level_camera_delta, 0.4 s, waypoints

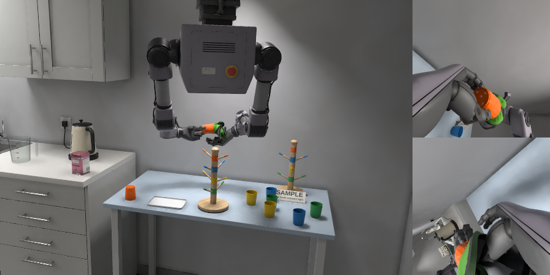R 32 447 2057, -99 -14 -2, -14 91 40, 55, tips 12 12 124, 24 82 125, 5 82 125, -11 40 66, -27 38 60. L 6 412 2048, 96 -22 -19, -27 -43 -86, 42, tips 12 -16 124, 23 -72 125, 5 -73 125, -12 -43 56, -28 -40 51. Base. Camera 1568, 1 22 98, 100 -3 0

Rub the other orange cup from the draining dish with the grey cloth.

R500479526588485488488t502502500i500500500m500500500r500500499l500500499 L500498501469505504485t505466491i499515496m500515495r500500500l500500500
